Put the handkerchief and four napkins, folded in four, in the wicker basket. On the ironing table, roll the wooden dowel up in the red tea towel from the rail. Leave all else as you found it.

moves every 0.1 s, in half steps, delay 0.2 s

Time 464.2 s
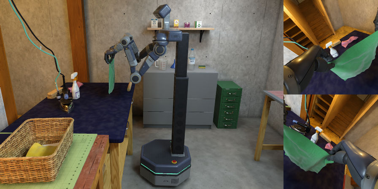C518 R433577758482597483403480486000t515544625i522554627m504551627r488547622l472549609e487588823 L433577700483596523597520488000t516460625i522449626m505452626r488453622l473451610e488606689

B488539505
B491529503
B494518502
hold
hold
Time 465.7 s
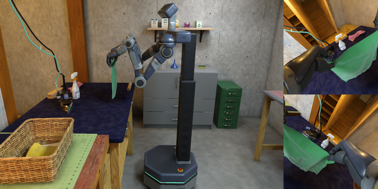C518 R440577728482597483403480484000t515544625i522554627m504551627r488547622l472549609e492588795 L441577671483596523597520490000t516460625i522449626m505452626r488453622l473451610e497606661

hold
hold
hold
R525500497 L522498494e505506478
R546502493 L541500489498502501500e513510427
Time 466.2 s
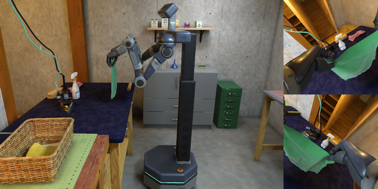C518 R440577728482597483403480484000t515544625i522554627m504551627r488547622l472549609e492588795 L441577671483596523597520490000t516460625i522449626m505452626r488453622l473451610e497606661

R554502491 L548502485497504499500e519510399
R555504489501502497500 L550506484e525504405
R552508488 L547510486497504499500e528504426
R544512490 L539512488497504499500e527506451
R535512494499500498500 L530512489497504499500e523506469
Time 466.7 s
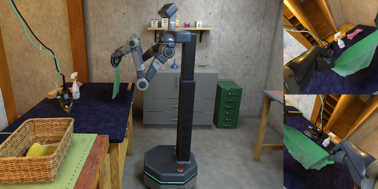C518 R452578726483597483403480485000t515544625i522554627m504551627r488547622l472549609e493590793 L452578668483596521597520488000t516460625i522449626m505452626r488453622l473451610e502608640

R529514495 L522512491496504497500e521506479
R522514496501500497500 L516512492496504497500e520506486
R516514497501502497500 L513514494497504499500e521510488
R513516496 L511516495497504499500e522510489
R510518497 L507516496497504499500e521510492
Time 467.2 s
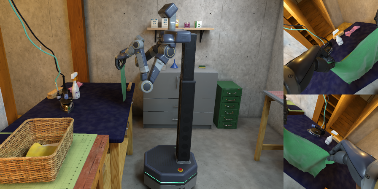C518 R460582724484597483403482485000t515544625i522554627m504551627r488547622l472549609e495593792 L458582665485597519597518483000t516460625i522449626m505452626r488453622l473451610e509611634

R502518499501500497500 L502518499497504499500e519508493
R487520502499500494500 L489520501497502495500
R474522502498500492500 L474522502498502492500
R462526503500500491500 L461526502500500491500
R454528502501500493500 L453528501501500493500
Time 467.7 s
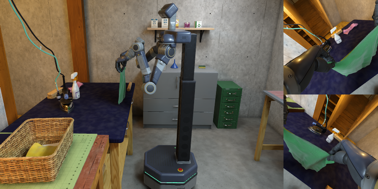C518 R459588724488598483402485486000t515544625i522554627m504551627r488547622l472549609e498596793 L457588664489598517597515480000t516460625i522449626m505452626r488453622l473451610e512612632

R456528502500500496500 L456528502500500496500
R461528502501500497500 L461528502498500496500
R461528502501502497500 L461528502
R459530502e504502503 L459528502497500499500
R459530502499500498500 L459530502
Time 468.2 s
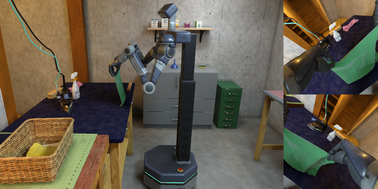C518 R447596724494598484401491485000t515544625i522554627m504551627r488547622l472549609e499598792 L445596665495598517597508479000t516460625i522449626m505452626r488453622l473451610e511612634

R459530502501500497500 L456532502499498498500
R458532501 L456532502
R456532502502500499500 L459530502499500498500
R456532502501500497500 L458532501
R456532502 L456534502499500498500
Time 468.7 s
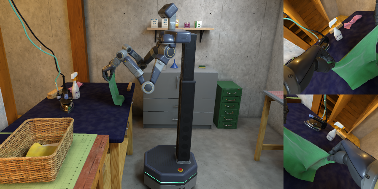C518 R434605725496599484401494486000t515544625i522555627m504551627r488547622l472549609e499598792 L432605665497599516598506480000t516460625i522449626m505452626r488453622l473451610e510612635

R456534502499500498500 L454534502
R456536502501500497500e489492492 L454534502499500498500
R453536501e485488492 L454536502
R452536502502500499500 L454536502499500498500
R453536503501500497500 L452538502
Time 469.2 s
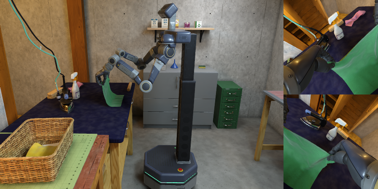C518 R422614725499599485401497485000t515544625i522555627m504551627r488547622l472549609e497597790 L421614665500599515598503479000t516460625i522449626m505452626r488453622l473451610e506610636

R453538503 L450538502497498499500
R452540502499502498500 L452538502
R454534502 L456534502499500498500
R474518502500500500500 L476520501
hold
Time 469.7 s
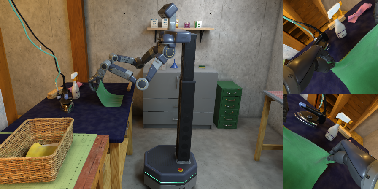C518 R407627725502599486401500486000t515544625i522555627m504551627r488547622l472549609e492594784 L405626666503599513598500480000t516460625i522449626m505452626r488453622l473451610e499605638

R504498500501500502500
L504496500
hold
hold
hold
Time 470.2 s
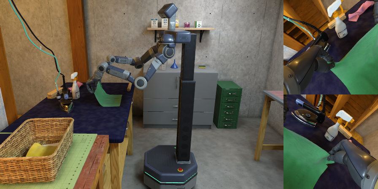C518 R405628725502599486401500486000t515544625i522555627m504551627r488547622l472549609e491594783 L403628666503599514598500480000t516460625i522449626m505452626r488453622l473451610e498605638

R503498501
hold
hold
R519500502500500504500 L522500500501500506500
R537500502501500511500 L541500502501500511500
R544500503500500513500 L550500502499500512500
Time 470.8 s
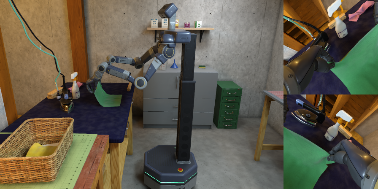C518 R405628725502599486401499486000t515544625i522555627m504551627r488547622l472549609e493595784 L403628666502599514598501480000t516460625i522449626m505452626r488453622l473451610e500606638

R546502502500500513500e536528518 L552502501499500512500
R545504500501500511500 L550504502501500511500
R545506500501500511500 L547506501501500511500
R548510503500500513500 L549510500500500513500
R553514503501500515500 L554514500499500516500
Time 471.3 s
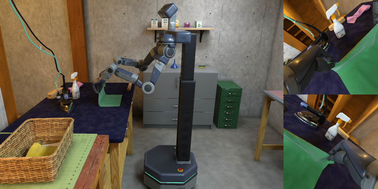C518 R416629726490599487402488486000t515544625i522555627m504551627r488547622l472549609e504605789 L416629666491599514597512480000t516460625i522449626m505452626r488453622l473451610e516617640

R555520502502500517500 L556518501499500516500
R556526501502500517500 L556524501499500516500
R554530500503500516500e585540483 L552530501499500516500
R549530500503500516500 L547532501499500516500
R543532501503502514500 L542530499499500516500
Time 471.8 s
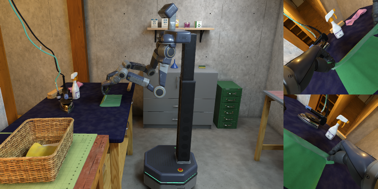C518 R430635726475596488405473486000t515544625i522554627m504551627r488547622l472549609e527617786 L430634666476596513594527480000t516460625i522449626m505452626r488453622l473451610e540624650

R539532498502502513500 L538530499498498514500
R533528499503500510500e577516449 L530528498498498510500
R521518498502500508500e546504480 L525524501499500507500
R518520500502502508500e525496514 L522522500500500509500
R525530501503502510500e514490547 L524528499498500510500
